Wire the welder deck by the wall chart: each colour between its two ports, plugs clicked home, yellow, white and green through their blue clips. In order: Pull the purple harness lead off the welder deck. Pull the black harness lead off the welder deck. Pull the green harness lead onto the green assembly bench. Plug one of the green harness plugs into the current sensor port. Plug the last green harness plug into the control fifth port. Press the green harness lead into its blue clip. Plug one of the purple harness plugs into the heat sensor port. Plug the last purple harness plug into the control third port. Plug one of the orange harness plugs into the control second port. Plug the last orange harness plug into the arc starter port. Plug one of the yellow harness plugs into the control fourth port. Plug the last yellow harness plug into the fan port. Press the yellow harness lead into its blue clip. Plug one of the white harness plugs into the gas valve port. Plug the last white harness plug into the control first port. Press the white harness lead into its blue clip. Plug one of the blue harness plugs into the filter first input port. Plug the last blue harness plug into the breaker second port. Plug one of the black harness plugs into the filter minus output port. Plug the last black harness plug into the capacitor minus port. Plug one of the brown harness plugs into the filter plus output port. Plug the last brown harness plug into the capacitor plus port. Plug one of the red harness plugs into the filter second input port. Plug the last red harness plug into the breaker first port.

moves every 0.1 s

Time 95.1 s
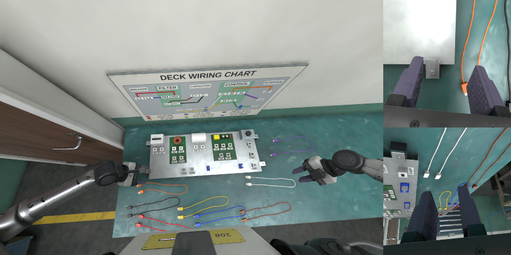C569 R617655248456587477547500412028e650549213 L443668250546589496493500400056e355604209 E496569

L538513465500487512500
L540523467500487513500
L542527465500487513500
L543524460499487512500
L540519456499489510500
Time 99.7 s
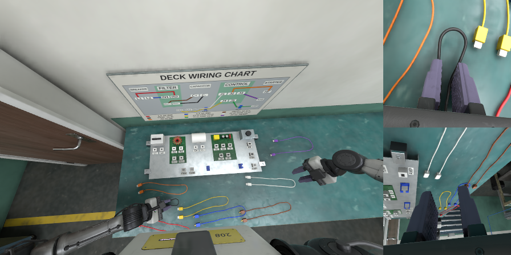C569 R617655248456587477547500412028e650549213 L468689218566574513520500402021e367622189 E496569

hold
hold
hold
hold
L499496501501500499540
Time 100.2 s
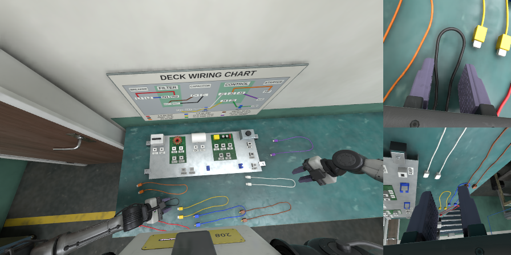C569 R617655248456587477547500412028e650549213 L468688218566574513520500402033e366622189 E496569

L496490501500500500540
L489482499500500501540
L482479497500500502540
L473480495500500503540
L467483494499500503533
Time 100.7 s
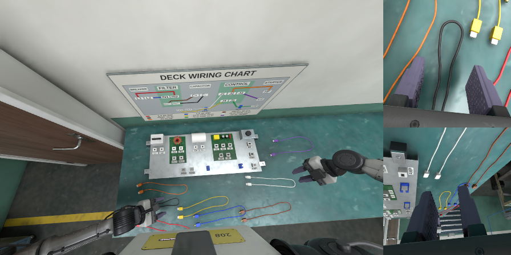C569 R617655248456587477547500412028e650549213 L463681217564576513520500402053e360612189 E496569

L460487492
L456490491500501501500
L452494490
L451499490500501500500
L452509490500501498500
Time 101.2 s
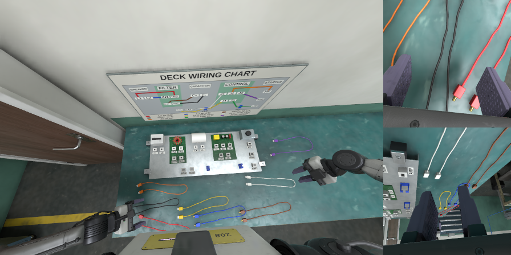C569 R617655248456587477547500412028e650549213 L441676213562578512519500402082e349586194 E496569

L458518492500502497500
L469524494500501497500
L480524497
L490520497
L496515499501501500500
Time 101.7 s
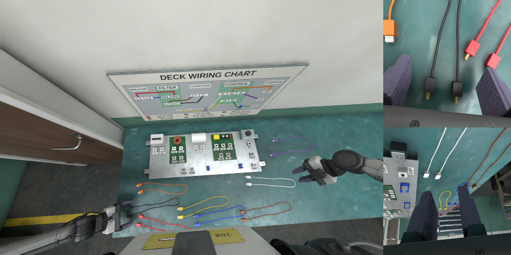C569 R617655248456587477547500412028e650549213 L423686210565575511518500402082e349583196 E496569

L499508500
hold
hold
L500500500500500500460
L500500500500500500460
L500500500500500500460
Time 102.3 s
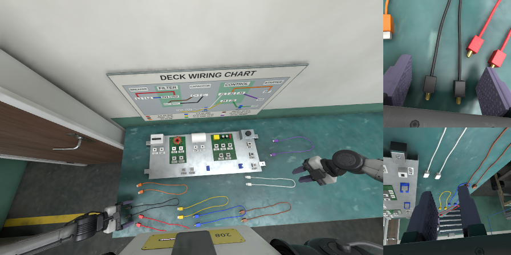C569 R617655248456587477547500412028e650549213 L423688210565575511517500401081e349585196 E496569

L500500500500500500460
L500500500500500500460
L500500500500500500460
L500500500500500500460
L500500500499500500460
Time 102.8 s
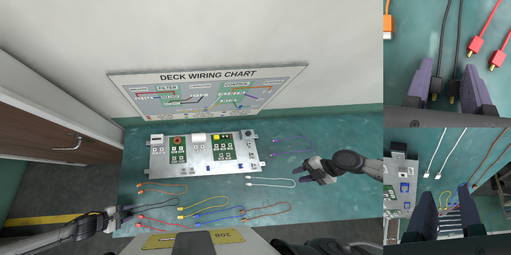C569 R617655248456587477547500412028e650549213 L423688210565575511517500401032e349585196 E496569

L500501500
hold
hold
hold
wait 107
L496499501500500502500
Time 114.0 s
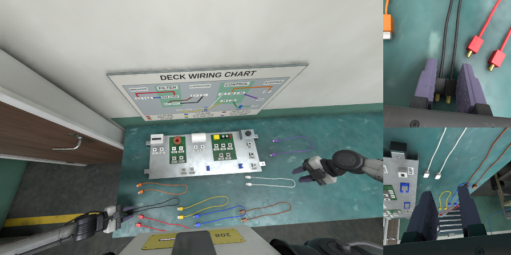C569 R617655248456587477547500412028e650549213 L423688210565575511517500401027e349585197 E496569

L492497502500502504500
L491495502499502505500
L492496503500502504500
L494497502499502503500
L494497501499502502500
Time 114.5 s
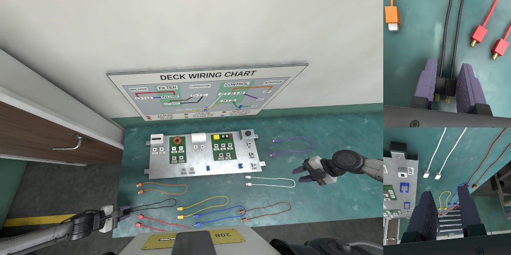C569 R617655248456587477547500412028e650549213 L419687211560579509514500401027e348581200 E496569

L493496503499502502500
L493497502499502503500
L493497502499502503500
Re500501498 L494497502499502503500
L493497503
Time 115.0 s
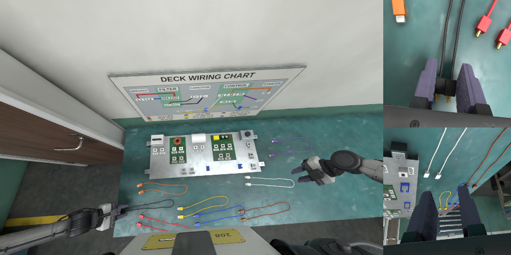C569 R617657249456587477547500412028e650551213 L415688213556582506511500401027e348579203 E496569

L492497502500501503500
L491492502500501503500
L491495503499502502500e500493487
L492496504499503502500
L492494501
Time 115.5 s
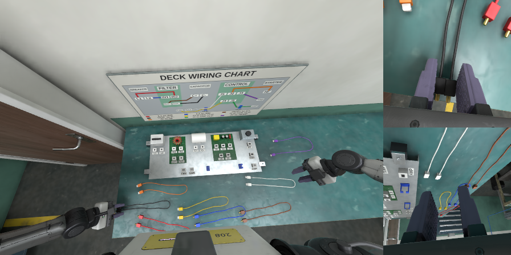C569 R617656248456587477547500412028e650550212 L412685214552585505509501400027e347575201 E496569

L492488502500503501500
L491494504500502502500
L489495505500503503500
L479492508500504504500e500488486
Re500500500 L470487512500506504500e501483485
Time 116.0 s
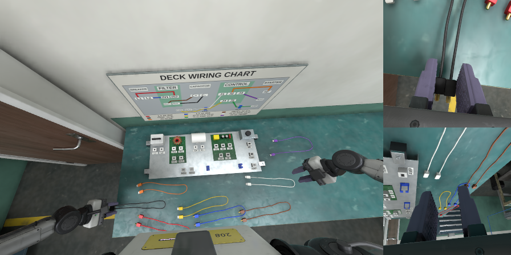C569 R617655248456587477547500412028e650549213 L404680217548588502503500400027e348570192 E496569

Re500500499 L465483517500506503500e502481487
L466481519500506502500
L468478522500505501500
L471475525500504500500
L473472528
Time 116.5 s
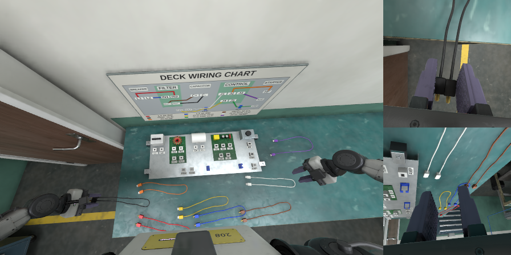C569 R617655248456587477547500412028e650549212 L387668228546589497494500400027e349562184 E496569

L475471529500501498500
L477470529500501498500
L479471529500501498500
L483475525500500498500
L488481518
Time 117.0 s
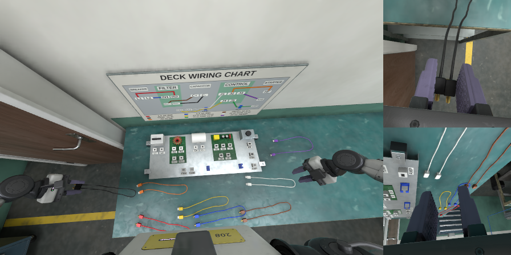C569 R617655248456587477547500412028e650549212 L377654242549587497493500400027e350560182 E496569

L494490510500500499500
L499497503
hold
hold
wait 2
L499501500
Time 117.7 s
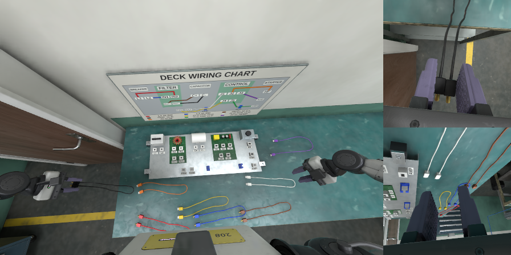C569 R617655248456587477547500412028e650549212 L376652244550587497492500400027e349560182 E496569

hold
hold
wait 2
L500490506500499497500
L500481514500498494500
L500474524499496492500
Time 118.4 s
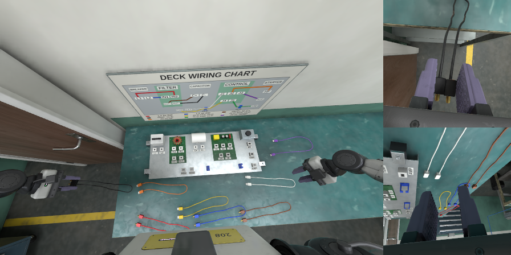C569 R617655248456587477547500412028e650549212 L376648246553585497494500400027e349560182 E496569

L503473532499496491500
L506477535500495490500
L508483534501495491500
L507490528500496493500
L506495521500497495500
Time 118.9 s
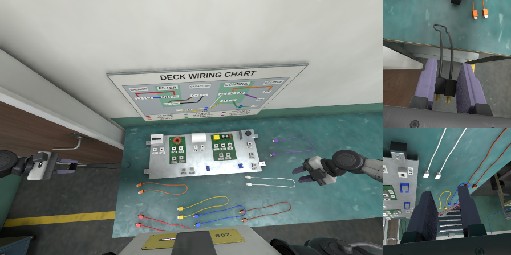C569 R617655248456587477547500412028e650549212 L378638261565576501501500400027e348564190 E496569

L504498511
L502500504
L501506500
L502513501
L503521501500500499500
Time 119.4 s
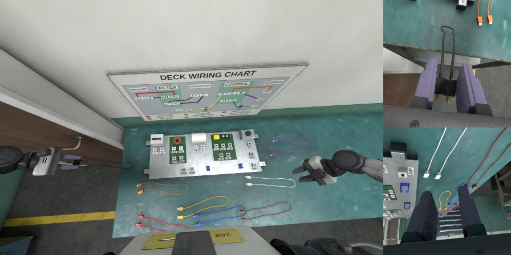C569 R617655248456587477547500412028e650549212 L380640265567574502503500400027e347565193 E496569

L503527502
L502532501
L501534501
L499536501
L498535501
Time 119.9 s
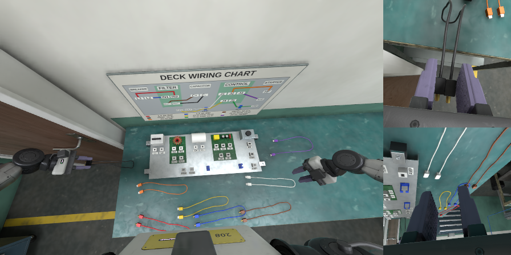C569 R617655248456587477547500412028e650549212 L381654266568573502503500400027e347570202 E496569

L496535500
L493534499500500501500
L491533499
L490532500500500502500
L490531499e503513518
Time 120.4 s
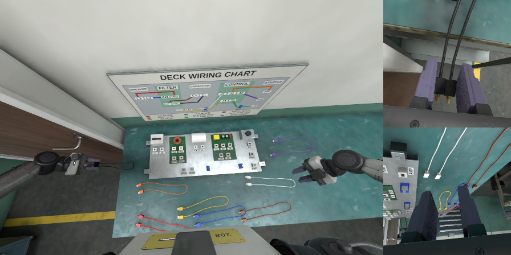C569 R617655248456587477547500412028e650549212 L378674266567574502503500400027e348578212 E496569

L490529499
L489525500500500501500
L490523499
L493518499500500501500
L495513500
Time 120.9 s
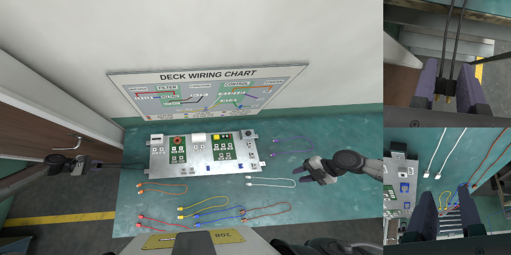C569 R617655248456587477547500412028e650549212 L373686266567575502503500400027e350585219 E496569

L497506500
L499502500
hold
L500500500
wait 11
L504500501500498501500
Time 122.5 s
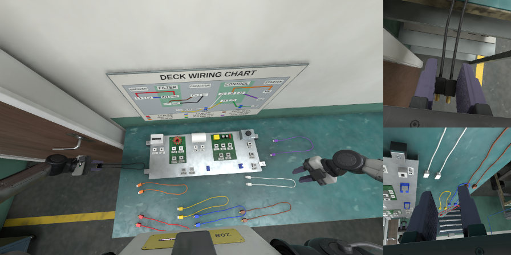C569 R617655248456587477547500412028e650549212 L372688266566575502503500400027e351586220 E496569

L510499502500496501500
L516499504500495500500
L520499505500495499500
L524500505500496500500
L527500504500497500500
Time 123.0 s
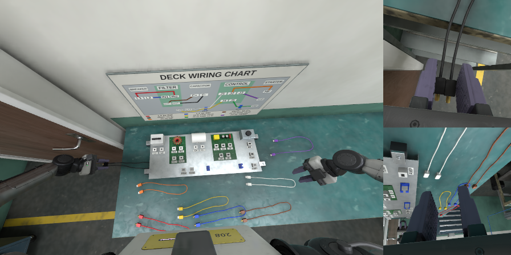C569 R617655248456587477547500412028e650549212 L380688268565575507511500401027e350585219 E496569

L528499504
L529499504500501500500e501499506
L529500505501502500500e502500510
L528500505500503500500
L526500504500503500500
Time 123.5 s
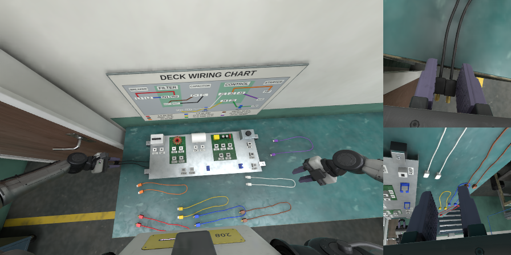C569 R617655248456587477547500412028e650549212 L397688270565575506509500400027e351586222 E496569

L524500504500503500500
L519500503500503500500
L514500502
L508500501
hold
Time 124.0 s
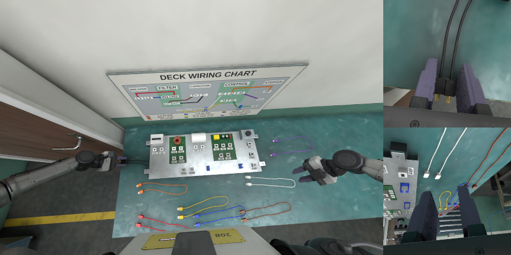C569 R617655248456587477547500412028e650549212 L404688271565576504505500400027e352587226 E496569

hold
L500500500500501500500
hold
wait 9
L500500500500500500517
hold
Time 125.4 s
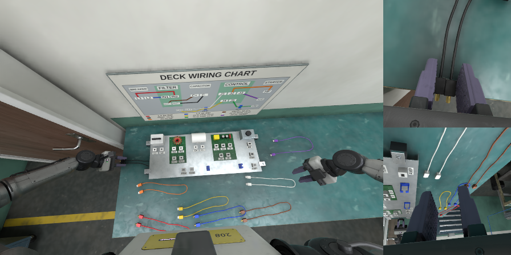C569 R617655248456587477547500412028e650549212 L404688271565576503505500400027e352587226 E496569

hold
hold
hold
hold
L500499500
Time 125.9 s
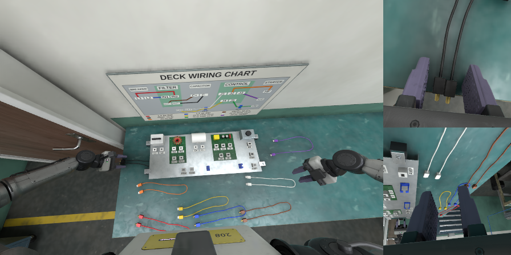C569 R617655248456587477547500412028e650549212 L404688271565576503505500400044e352587226 E496569

L502495500500500502500
L506491500500500504500
L513488500500501506500
L521488500500503506500
L530491500500505506500
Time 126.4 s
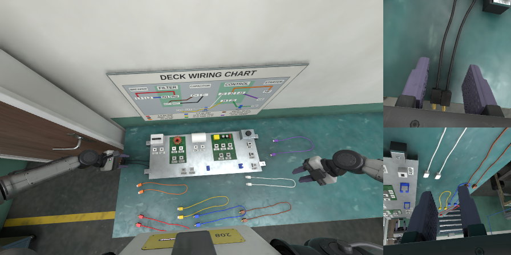C569 R617655248456587477547500412028e650549212 L409683271560580502503501400044e352583227 E496569

L537496500499506505500e506501520
L540500500499506502500e509509522
L539505499500506500500e510513521
L532510498500505498500e511515520
L523512499500503497500
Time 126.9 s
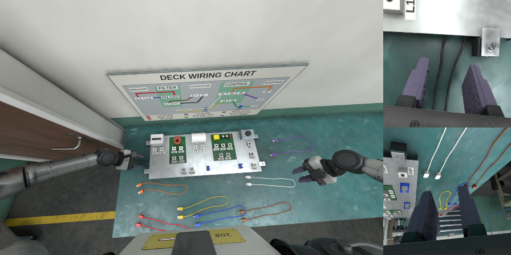C569 R617655248456587477547500412028e650549212 L429685270557582495492500400044e356588238 E496569

L513512500
L506509500500501499500
L501505500
hold
hold
hold
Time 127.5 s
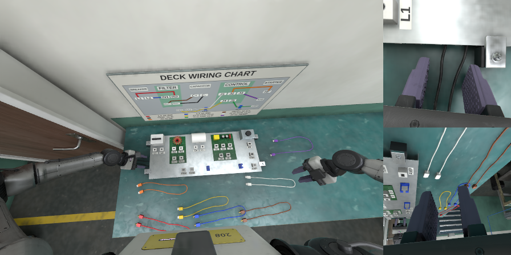C569 R617655248456587477547500412028e650549212 L431689270559581495491500400044e359591240 E496569

L497500500500498504500e499497500
L493500501500496509500e499495501
L490500501500494514500e498495499
L489501502500493517500e499499498
L490502502500494516500
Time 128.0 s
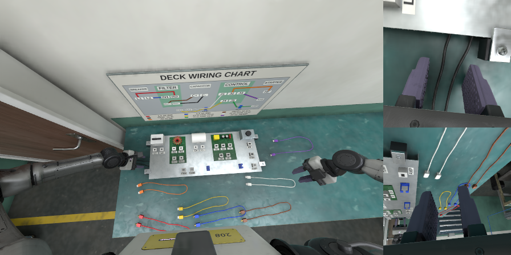C569 R617655248456587477547500412028e650549212 L428689270546589498497499400044e358590240 E496569

L492503502500495514500
L495505501500497509500
L499505501
L500504500
hold
